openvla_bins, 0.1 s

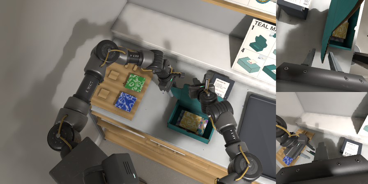R 273 -53 1434, -11 -48 87, 98 -18 3, 0. L 182 -8 1573, 36 53 77, -43 82 -37, 44. Base. Camera 1574, -5 -43 -90

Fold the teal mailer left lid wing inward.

128 128 128 128 128 128 0 128 128 128 129 127 128 9 128 128 128
